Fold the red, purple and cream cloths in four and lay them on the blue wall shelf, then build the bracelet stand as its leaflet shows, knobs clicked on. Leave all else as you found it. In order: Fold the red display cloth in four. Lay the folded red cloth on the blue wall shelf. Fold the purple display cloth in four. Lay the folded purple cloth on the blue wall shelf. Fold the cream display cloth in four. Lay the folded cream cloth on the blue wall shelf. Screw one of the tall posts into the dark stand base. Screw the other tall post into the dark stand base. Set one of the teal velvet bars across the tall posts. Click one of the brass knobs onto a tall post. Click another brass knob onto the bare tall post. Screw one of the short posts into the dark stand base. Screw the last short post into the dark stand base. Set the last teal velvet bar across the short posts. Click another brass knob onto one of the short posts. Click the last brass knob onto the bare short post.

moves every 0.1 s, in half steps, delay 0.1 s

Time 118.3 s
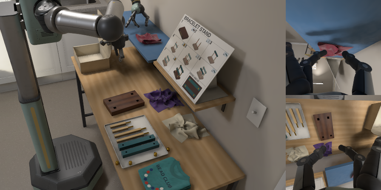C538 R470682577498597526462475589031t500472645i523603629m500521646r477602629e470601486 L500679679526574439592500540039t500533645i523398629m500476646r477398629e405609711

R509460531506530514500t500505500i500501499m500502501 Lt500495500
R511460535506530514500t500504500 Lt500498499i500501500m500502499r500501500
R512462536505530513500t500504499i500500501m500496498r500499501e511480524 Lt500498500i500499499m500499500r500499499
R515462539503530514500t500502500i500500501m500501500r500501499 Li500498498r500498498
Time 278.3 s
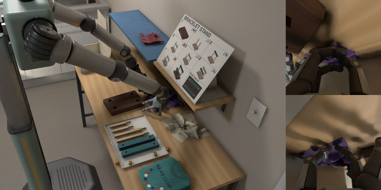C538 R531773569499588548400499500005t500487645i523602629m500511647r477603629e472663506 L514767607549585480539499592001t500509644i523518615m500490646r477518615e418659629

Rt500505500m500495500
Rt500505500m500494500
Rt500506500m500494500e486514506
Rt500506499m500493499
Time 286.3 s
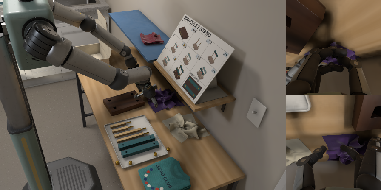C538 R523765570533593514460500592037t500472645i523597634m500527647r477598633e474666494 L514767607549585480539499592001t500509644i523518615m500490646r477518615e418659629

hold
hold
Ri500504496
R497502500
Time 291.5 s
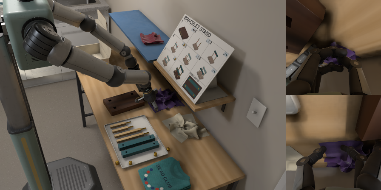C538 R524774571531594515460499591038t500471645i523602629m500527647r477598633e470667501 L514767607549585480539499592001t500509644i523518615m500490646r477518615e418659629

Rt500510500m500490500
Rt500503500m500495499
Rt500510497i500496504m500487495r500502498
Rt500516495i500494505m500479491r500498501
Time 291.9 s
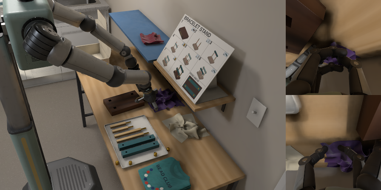C538 R524774571531594515460499592025t500476645i523602629m500519646r477598633e471667501 L514767607549585480539499592001t500509644i523518615m500490646r477518615e418659629

Rt500516494i500494505m500479491r500496503
Rt500513496i500494505m500486495r500495503
Rt500507499i500494505m500493499r500497502
Rt500506499i500493505m500495500r500499501
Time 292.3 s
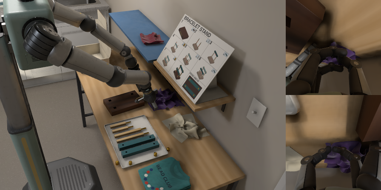C538 R524774571531594515460499591001t500486642i523596635m500504641r477589640e470667501 L514767607549585480539499592001t500509644i523518615m500490646r477518615e418659629

Rt500508498i500494504m500494498
Rt500507498m500495499r500501499
Rt500505499i500496503m500497500
Rt500503499i500495503m500500501
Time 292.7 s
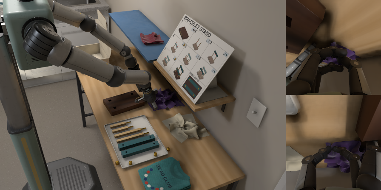C538 R524774571531594515460499591001t500486643i523589640m500505642r477588641e470667501 L514767607549585480539499592001t500509644i523518615m500490646r477518615e418659629

Rt500502500i500498501m500501502r500498501
Rt500501500i500503498m500502501r500499500
Rt500504499i500503498m500497499r500501499
Rt500509497i500501499m500488495r500499500
Rt500512495m500483492r500496502
Rt500513495i500497502r500494503
Ri500495503m500483491r500494503
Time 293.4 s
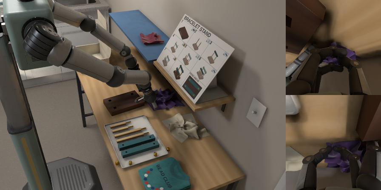C538 R524774571531594515460499591000t500488643i523589640m500506644r477586641e470667501 L514767607549585480539499592001t500509644i523518615m500490646r477518615e418659629

Ri500495503r500495503
Rr500496502
hold
Ri500496502
hold
Rr500499500
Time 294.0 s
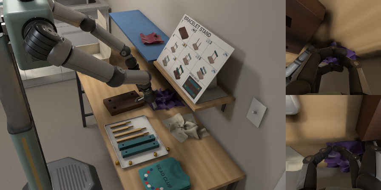C538 R524774571531594515460498591000t500488643i523585642m500506644r477578645e470667501 L514767607549585480539499592001t500509644i523518615m500490646r477518615e418659629

R497502497i500496502
hold
Ri500496502
R497500497500500500500i500496502
R497498497
R498494496i500496502m500482491
R498490496i500496502
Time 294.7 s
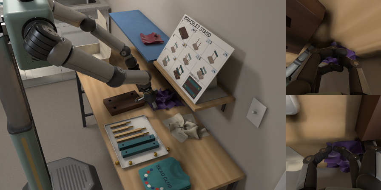C538 R524774571530594516460498591000t500488643i523583643m500506644r477577645e471667501 L514767607549585480539499592001t500509644i523518615m500490646r477518615e418659629

R498486496t500513494i500496502
R497484497t500509497i500497501m500488495
R497482497t500505499i500497501m500494498
R497482500
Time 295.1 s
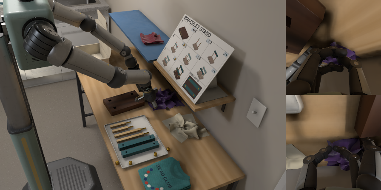C538 R524772571530594515460498591001t500488644i523579645m500506645r477577645e472667499 L514767607549585480539499592001t500509644i523518615m500490646r477518615e418659629

R499484499t500506498m500493497
R497486497
R497488497
R499490499
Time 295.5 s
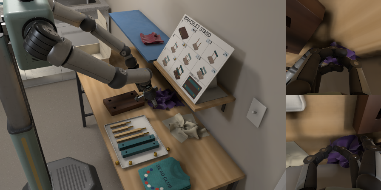C538 R524769571531594515460498591001t500488644i523577645m500507645r477577645e473666497 L514767607549585480539499592001t500509644i523518615m500490646r477518615e418659629

R499492499
hold
hold
hold
R494494497 L496494499
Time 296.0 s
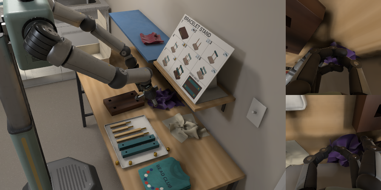C538 R524768571531594515460498591001t500488644i523577645m500507645r477577645e473666496 L514767607549585480539499592001t500509644i523518615m500490646r477518615e418659629

R493490496 L493492499
R491486492 L489486498
R488480492 L484480496500500503500
R484470491499500499500 L480470495
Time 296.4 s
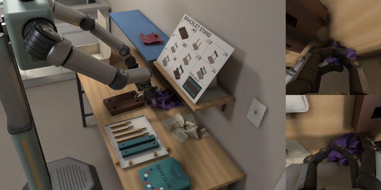C538 R523766570531594515460498591001t500488644i523577645m500507645r477577645e474666494 L512765607549585481539499592001t500509644i523518615m500490646r477518615e417659631

R481464488 L477466492500500503500
R483464486 L473466494e491476527
R481464488 L476464494500500503500
R481464488497502500500 L476464494
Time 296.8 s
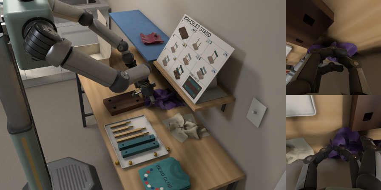C538 R519758568531594515459499591001t500488644i523577645m500507645r477577645e476666488 L508758605547586481539499592001t500509644i523518615m500490646r477518615e414654638

R480464486e510490493 L476464494499498504500
R480464489499500501500 L476464494500498506500
R483464489 L476464491503500506500
R481466488497500503500 L477464492503500506500
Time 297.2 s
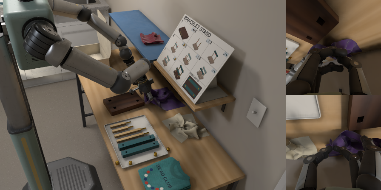C538 R516751566531594513460500592001t500488644i523577645m500507645r477577645e478664484 L503751604545587481538500593001t500509644i523518615m500490646r477518615e411650643

R480466489499500504500 L477464492502498507500
R483466489499500504500 L477464492502498507500
R481466488 L478464491
R483466489497500503500 L477466492503500506500
